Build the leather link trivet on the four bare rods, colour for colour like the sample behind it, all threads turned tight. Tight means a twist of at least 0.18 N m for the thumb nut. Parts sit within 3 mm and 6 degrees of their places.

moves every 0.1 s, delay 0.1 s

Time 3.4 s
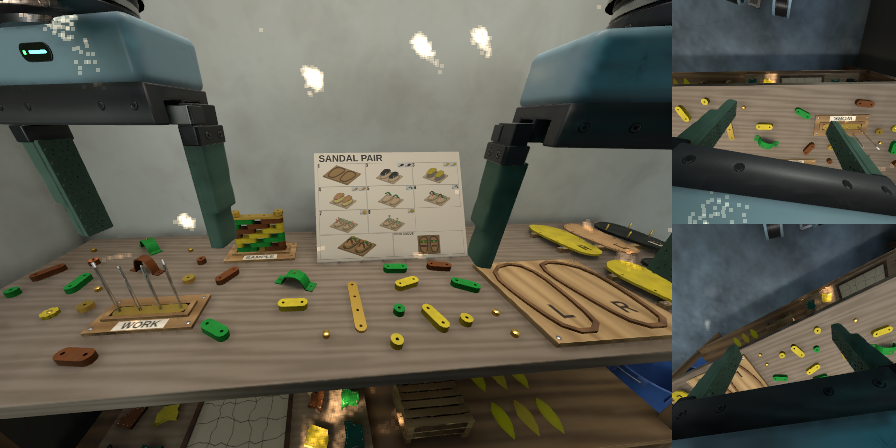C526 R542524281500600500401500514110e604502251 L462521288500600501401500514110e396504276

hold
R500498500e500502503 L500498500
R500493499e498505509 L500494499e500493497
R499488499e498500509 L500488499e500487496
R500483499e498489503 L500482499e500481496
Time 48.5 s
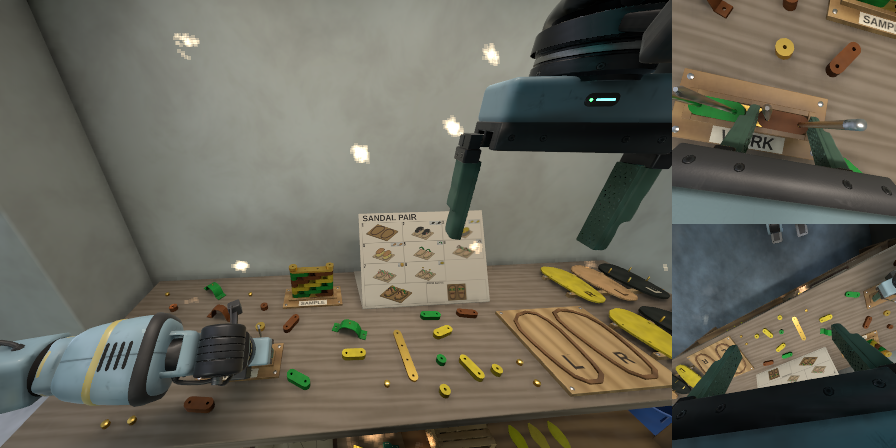C526 R544526296500600499401500514110e602508262 L450630338496584555600499509058e381571283

hold
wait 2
L500500500500500500510
L500500500500500500508
hold
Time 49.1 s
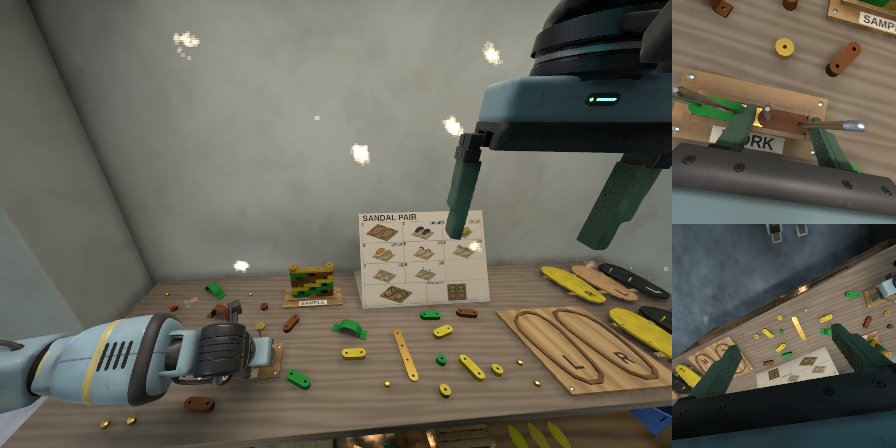C526 R544526296500600500401500514110e602508262 L450630338496584554600499509066e381571283

hold
L500497500
L500488500
L500475500
L500462501
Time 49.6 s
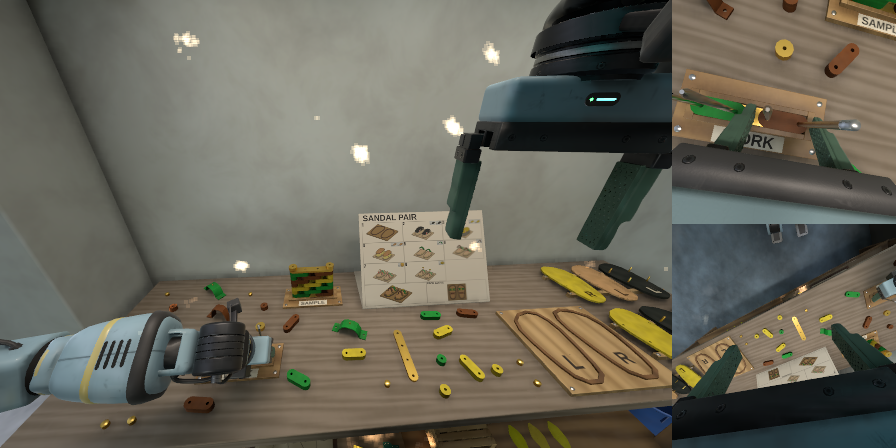C526 R544526296500600500401500514110e602508262 L451626338496584554600499509066e380569283

L501453501
L500445501e500474504
L495445502
L483457506
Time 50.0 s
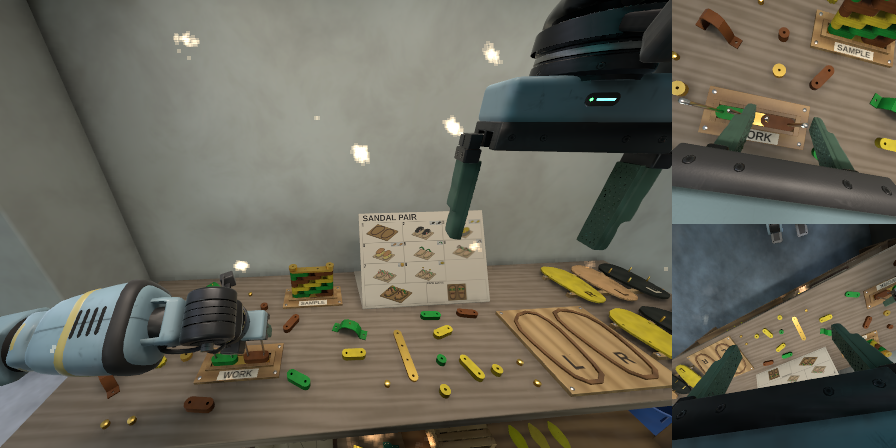C526 R544526296500600500401500514110e602508262 L450605338496584555600499509066e378559283

L468477511
L454499515
L448513517499494500500
L452516516498481500500
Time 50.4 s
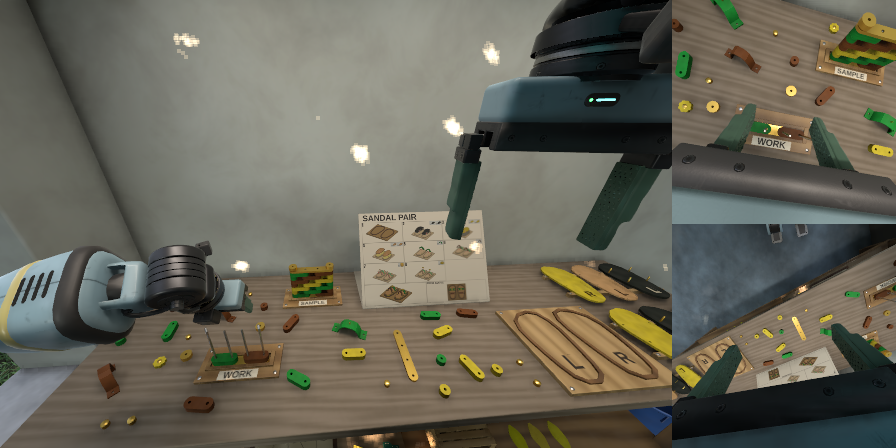C526 R544526296500600500401500514110e602508262 L435598343495584554599499510066e369557273

L460513514497469500500e503500504
L467511512497462500500
L471510510497461499500
L473510509497461498500
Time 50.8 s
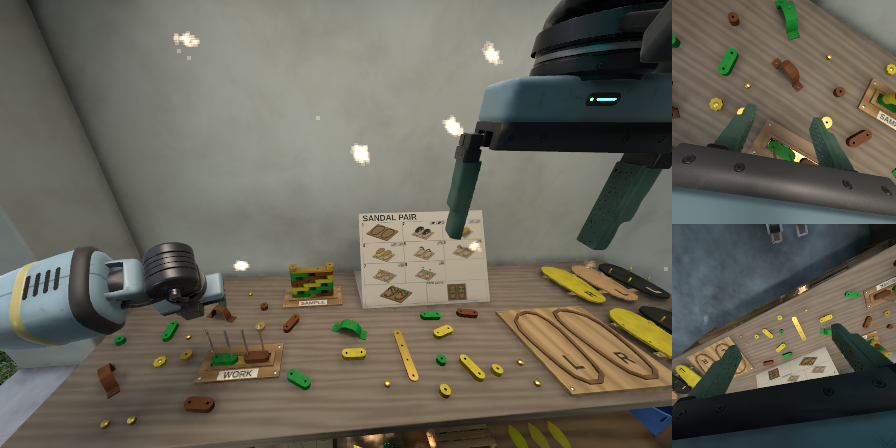C526 R544526296500600500401500514110e602508262 L418604348474586543585499553066e372558277

L473509509497460498500
L474508509497460498500
L474509509498461497500
L473510509499462497500
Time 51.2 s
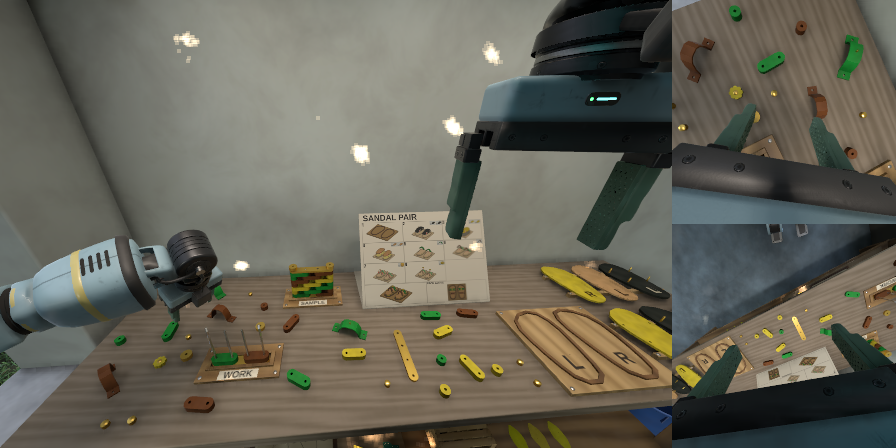C526 R544526296500600500401500514110e602508262 L406608352459590518540500592066e379561284

L472512509499464497500e513502511
L472514509500467497500
L473517508501474498500
L476521506500486499500
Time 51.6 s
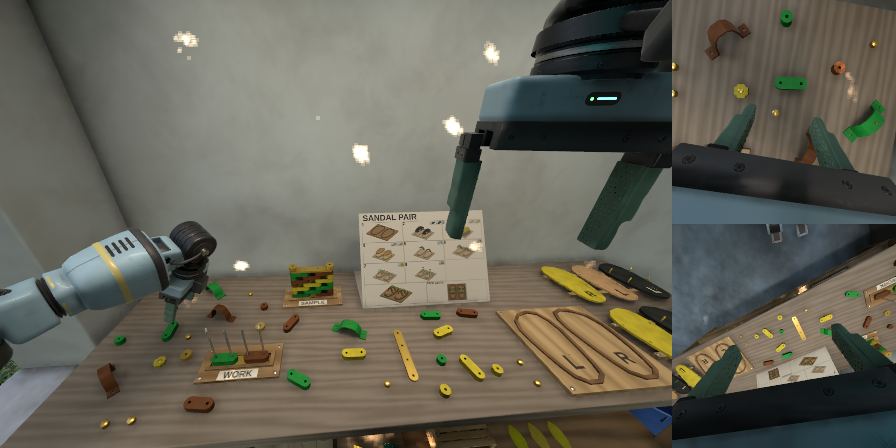C526 R544526296500600500401500514110e602508262 L394613356461592495489500599066e384562288

L482521504500496500500
L488518502
L493513500
L497506500
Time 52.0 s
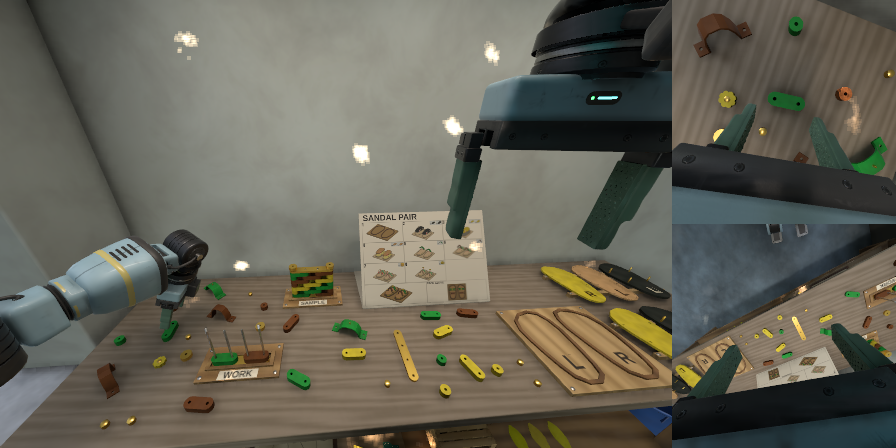C526 R544526296500600500401500514110e602508262 L387621357462592492481501598066e385565288

hold
hold
L497508500500500500508
L493516500
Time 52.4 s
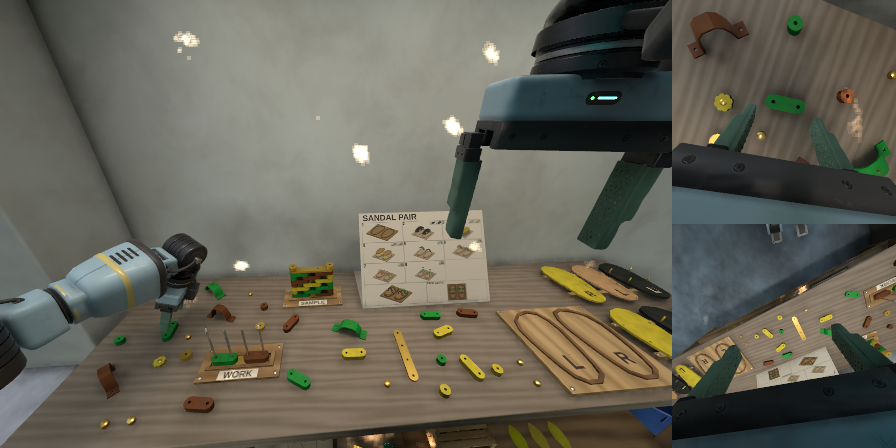C526 R544526296500600500401500514110e602508262 L387623357462592492482500598066e385566288

L490522500
L490522500
L492518499
L495512499
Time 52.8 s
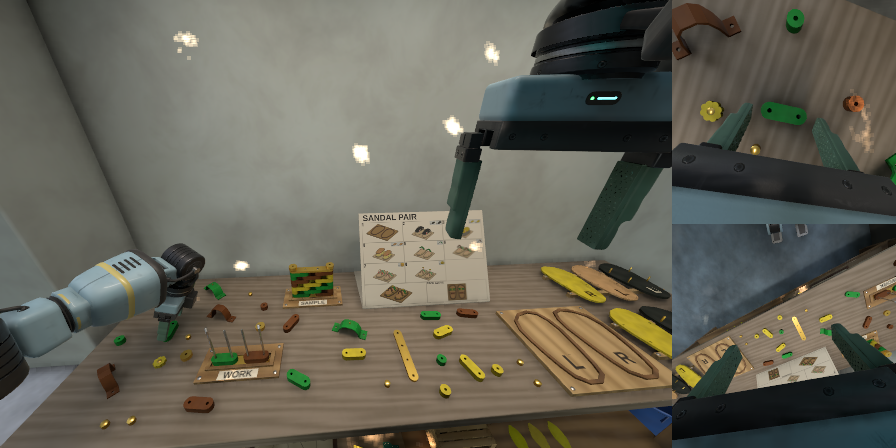C526 R544526296500600500401500514110e602508262 L382632357462592492481501598074e385569287

L498506500
hold
hold
hold
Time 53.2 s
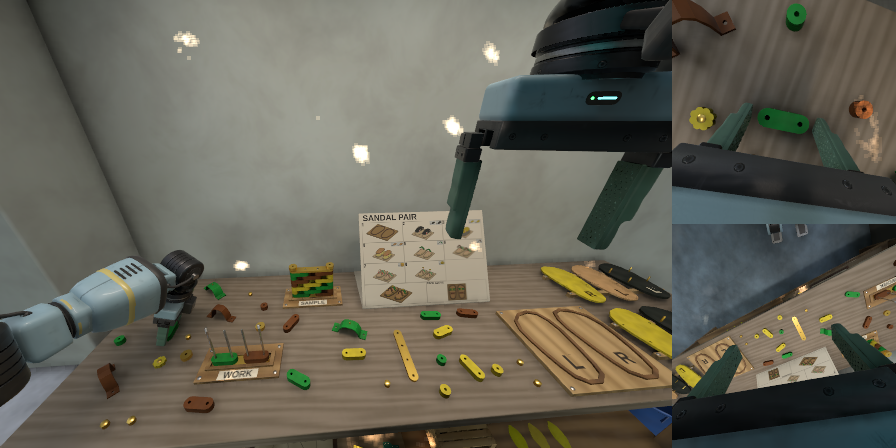C526 R544526296500600500401500514110e602508262 L382634357462592492481501598074e385570287

L500500500500500500460
L500500500500500500460
L500500500500500500460
L500500500500500500490
L500495500500500500490
